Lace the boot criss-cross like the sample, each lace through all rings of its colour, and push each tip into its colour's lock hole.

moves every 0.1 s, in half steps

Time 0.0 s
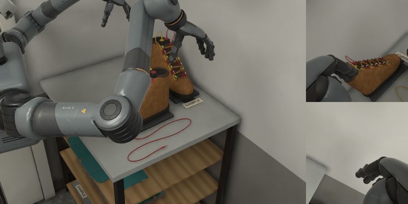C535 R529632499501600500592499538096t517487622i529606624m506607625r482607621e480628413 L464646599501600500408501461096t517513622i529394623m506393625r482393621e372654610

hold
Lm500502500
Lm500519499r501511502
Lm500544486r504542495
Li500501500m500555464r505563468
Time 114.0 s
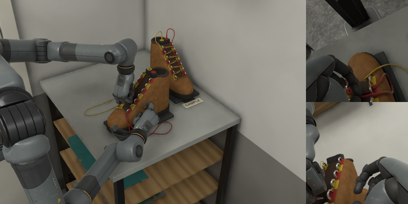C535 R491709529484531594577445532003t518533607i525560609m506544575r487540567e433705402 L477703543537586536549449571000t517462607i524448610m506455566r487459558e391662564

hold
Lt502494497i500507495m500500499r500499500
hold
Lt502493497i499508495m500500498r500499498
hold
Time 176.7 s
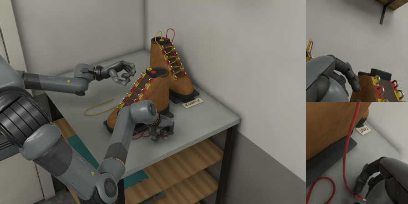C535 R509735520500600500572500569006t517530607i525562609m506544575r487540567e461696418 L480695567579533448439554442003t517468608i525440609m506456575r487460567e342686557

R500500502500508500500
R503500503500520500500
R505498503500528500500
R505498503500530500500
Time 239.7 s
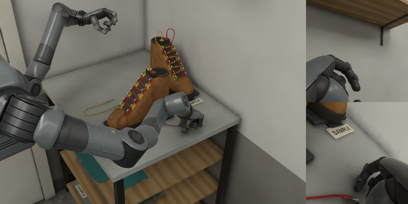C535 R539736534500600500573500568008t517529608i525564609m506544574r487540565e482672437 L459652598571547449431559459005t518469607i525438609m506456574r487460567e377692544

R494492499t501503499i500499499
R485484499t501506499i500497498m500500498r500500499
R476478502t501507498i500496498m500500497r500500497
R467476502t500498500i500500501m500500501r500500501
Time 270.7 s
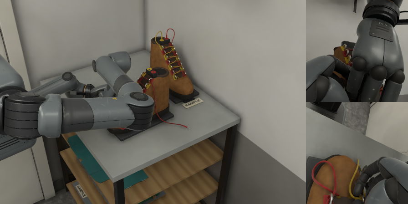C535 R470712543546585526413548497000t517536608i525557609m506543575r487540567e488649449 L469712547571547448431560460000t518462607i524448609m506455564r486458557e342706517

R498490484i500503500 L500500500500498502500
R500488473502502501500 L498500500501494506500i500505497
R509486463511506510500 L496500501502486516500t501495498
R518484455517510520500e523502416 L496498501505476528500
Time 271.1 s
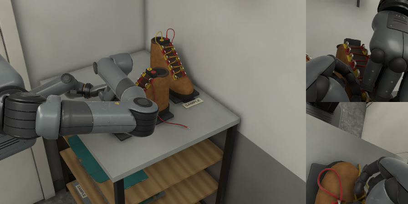C535 R471710538544585528411546501003t517533608i525560609m506544575r487540567e491649442 L468713548571552452429556456000t518462607i524448609m506455563r486458557e340706516

R524488455524514529500e518508403 L498494499506470532500e504506450
R527492460529516534500 L499494496506468534500i500506497
R528494462531518536500 L500496498505466536500t501494498i500506496e549506412
R531492459537520540500 L500496500506462540500e554500425
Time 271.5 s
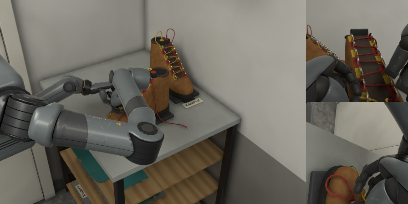C535 R476708529527587542404521519003t517533608i525560609m506544575r487540567e493652420 L467712548564570470429539441000t517462607i524448609m506455563r486458557e345708501

R536492454540522546500 L498498500507458546500i499506496e551498455
R538494452540522548500 L500496500508454550500e551498488
R536496454540522546500 L500498500506454552500e554500520
R530496464534518537500 L500498500506454550500e559500549
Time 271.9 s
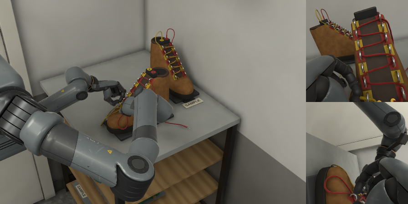C535 R484706518505575566410475536003t517533608i525560609m506544575r487540567e487659397 L466713549537592493445517418000t517460607i524448608m506455563r486458557e357707498

R519498477525512525500 L500498500507456548500e566496568
R508500490512506514500 L499498502508464539500e561490563
R501500498 L499498502505474530500t501499500i500504498m500500502r500500501e549488548
R500500500500500500500 L499500502502486516500m500500503r500500502e529492534
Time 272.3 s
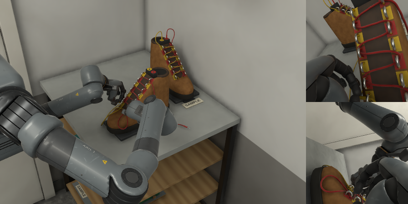C535 R486705516502569572414464537003t517533608i525560609m506544575r487540567e483663391 L466712549513599504464509407000t517460607i524449609m506455564r487458557e368706510

L500500500499496506500e510496522
Lm500501503r500501502
hold
hold
L500500500
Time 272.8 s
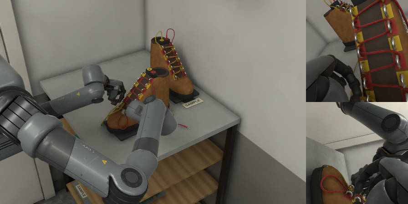C535 R486705516502569572414464537003t517533608i525560609m506544575r487540567e483663392 L465712549512599504464508407000t517460607i524449609m506456568r487459560e370705513

hold
R499498502495504503500 L499500502e498500511
R499494504487508505500 L495500505498500500500e496498519
R502488508478516510500 L493498514e494498524
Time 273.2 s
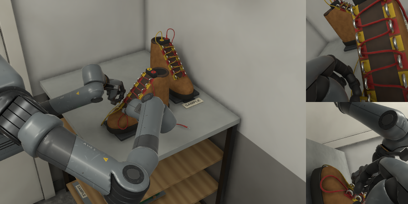C535 R486705517503574567417465543003t517533608i525560609m506544575r487540567e484661392 L465712550511599503464507407000t517460607i524449609m506456568r487459560e369705515

R504484509466524514500 L489498523499502502500e491498529
R506482509463530515500 L490498542501506504500e488492552
R507482511463532515500 L492500562501510506500e485484576
R505482511463532515500 L494506584502518510500e482480577
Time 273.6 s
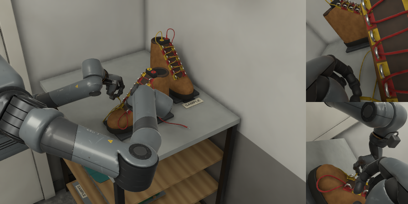C535 R487702518506590543434472569003t517533608i525560609m506544575r487540567e489649396 L463712561508600503458506409000t517460607i524449609m506456568r487459560e366703527

R505482511465534515500 L494512602502528510500e481480566
R507482511469540516500 L491522607500538508500e472480560
R509484510471542515500 L489532606498546507500
R509484510475544516500 L484540603497550505500
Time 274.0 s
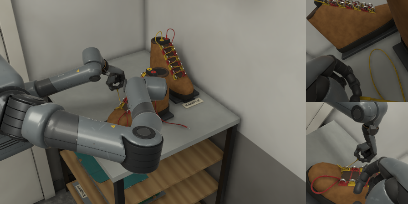C535 R489698520504598519460484590003t517533608i525560609m506544575r487540567e493640401 L461718584501600501433502426000t517460607i524449609m506456568r487459560e361698541

R509486510481548517500 L481548599497550503500
R509488510492552516500 L482550578498544500500
R509488512501552514500 L488548550500534500500
R506492509510550516500 L496544507500520500500
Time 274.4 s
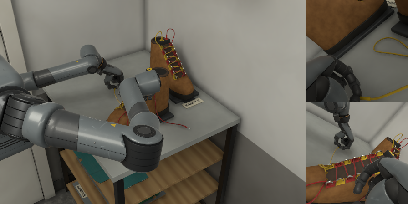C535 R491695522498599514499486599003t517533608i525560609m506544575r487540567e493641402 L457728599500600500414500449000t517460607i524449609m506456568r487459560e355693550

R504496509518548516500 L505538470500508500500
R502498508529546516500 L508532459
R501500506534544514500 L506524468
R499504504541540515500 L503516479
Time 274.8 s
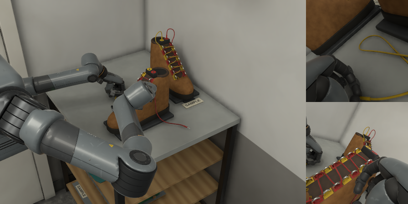C535 R491695525495593537534467588003t517533608i525560609m506544575r487540567e488654396 L459735592500600500413500451000t517460607i524449609m506456568r487459560e355696546

R499508502545538516500 L502508489r500500501
R500512500550536519500 Lt501500500i500501499
R500516498556534519500 Lt500501500i500499500r500500499
R500524492559530521500 L500498498t500501500r500500499
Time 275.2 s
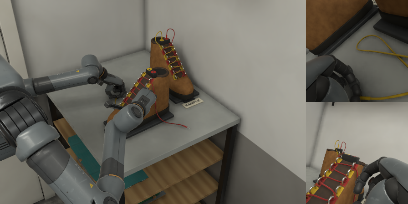C535 R490697526496571571559445559003t517533608i525560609m506544575r487540567e466685390 L459735591500600500413500451000t517461607i524448609m506456568r487459560e355696546

R500534490557526523500 L498496492t500502500i500498500
R495550487552516526500 L498494482t500503500i500497500
R492564485546506528500 L496494474t500505500i501494500m500500501r500500501
R492564494535498524500 L498496474t500507500i501491500m500500504r500501504
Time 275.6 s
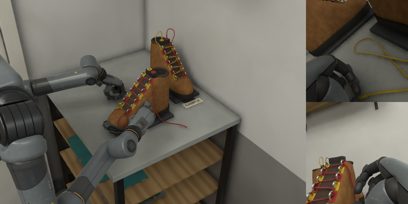C535 R488707524491540591575443532003t517533608i525560609m506544575r487540567e429704397 L458734587500600500413500451000t517465607i525443609m506456569r487459560e354697544

R493554506519494518500 L499500478m500500505r500501505
R495532512509496510500 L501500487500502500500m500500504r500501505
R497514513503498503500 Lm500500503
Lr500500502
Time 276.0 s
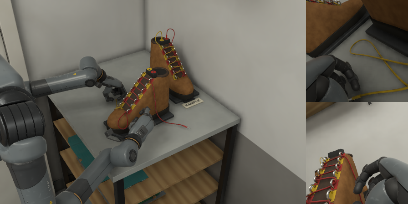C535 R487713526486533593578445531003t517533608i525560609m506544575r487540567e426706401 L458734584500600500413500451005t517469607i525438609m506457574r487460566e353698543

hold
hold
R500500500
L500500500500498500500
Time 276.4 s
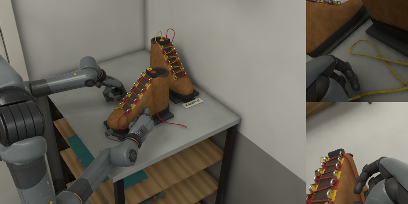C535 R487713526486533593578446531003t517533608i525560609m506544575r487540567e426706401 L458734584500600500413500451006t517469607i525438609m506457574r487460566e353698543

L500498500500486500500
L502498501500472500500
L504498501500464500500
L506498501500464500500
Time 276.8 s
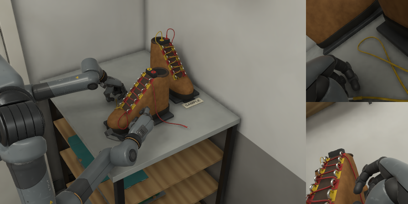C535 R487713527486533593578446531003t517533608i525560609m506544575r487540567e426706401 L459734585500600500425500434006t517469607i525438609m506457574r487460566e355699540

L504500501500476500500
L502502500
L500508500
L500512500
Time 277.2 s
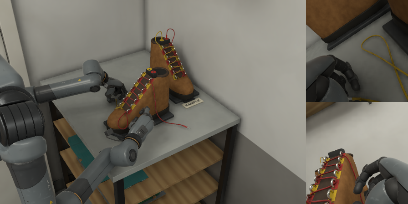C535 R487713527486533593578446531003t517533608i525560609m506544575r487540567e426706401 L459735585500600499430500428006t517469607i525438609m506457574r487460566e358700538

L500510500
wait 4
L500502500
hold
L500502500
hold
hold
L498502500
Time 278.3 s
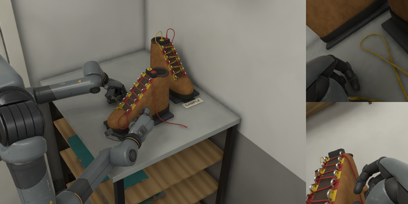C535 R487713527486533593578446531003t517533608i525560609m506544575r487540567e427706401 L460736585500600500430500429006t517469607i525438608m506457574r487460566e358700537

L498502500502502500500i500500501
L498502500502504501500t501495501i500504501
hold
Li499505500
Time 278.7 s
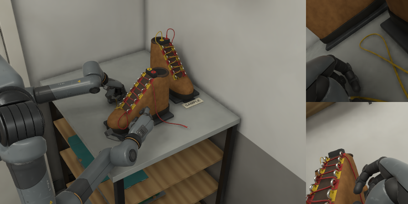C535 R487713526486533593578446531003t517533608i525560609m506544575r487540567e426706401 L459736585500600501429500430000t517465608i525441609m506457574r487460566e357700538

Lt500497500i500505500
Li500505500
Lt500498500i500505500
Lt500497500i500505500
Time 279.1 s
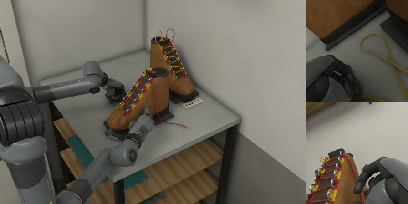C535 R487713526486533593578446531003t517533608i525560609m506544575r487540567e426706401 L459736585500600501429500430000t517463608i524447609m506457574r487460566e357700538

L498502500t500497500
Lt500499499i500502499
Lt501497498i500504497m500500498r500500498
L500502500t501494496i499506495m500500497r500500497
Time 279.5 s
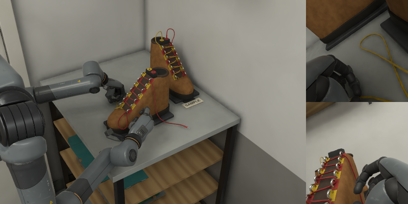C535 R487713527486533593578446531003t517533608i525560609m506544575r487540567e426706401 L459736585500600501429500430000t517463607i524448609m506456573r487460565e357700538

Lt501494497m500500497
Lt501494497i499507496m500500497r500500497
Lm500500497r500500497
Lm500500497
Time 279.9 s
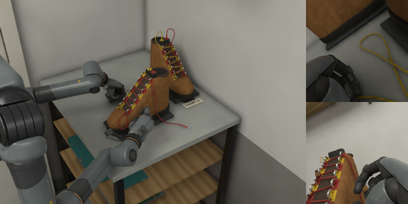C535 R487713527486533593578446531003t517533608i525560609m506544575r487540567e427706401 L459736585500600501429500430000t516462607i524448609m506456569r487460561e357700538

Lm500500497r500500497
hold
Lm500500497r500499497
hold
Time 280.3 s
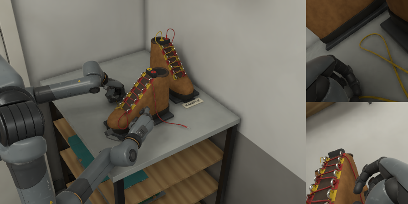C535 R487713527486533593578446531003t517533608i525560609m506544575r487540567e427706401 L459736585500600501429500430000t516462607i524448609m506456566r487459558e357700538

hold
Lm500499498r500499499
L500496500
L500492500500502500500
L500482498502512501500
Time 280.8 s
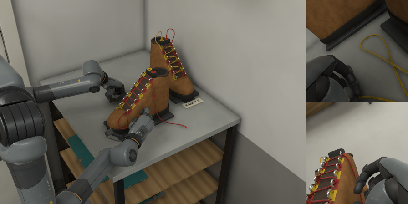C535 R487713527486533593578446531003t517533608i525560609m506544575r487540567e427706401 L459735585499600501428500431000t516462607i524448609m506455564r487458557e357700538

L501474494505526505500
L502470489508542508500
L501468485511556510500
L500468484513564511500
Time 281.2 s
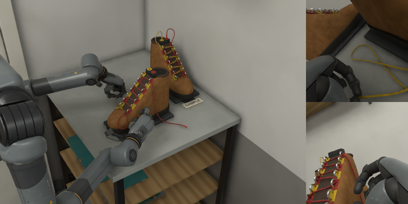C535 R487713527486533593578446531003t517533608i525560609m506544575r487540567e427706401 L459728582495599510408499460000t516462607i524448609m506455564r487458557e354697544

L500468484513566511500
L502468483511566512500
L500468484511564512500
L500466482511564512500
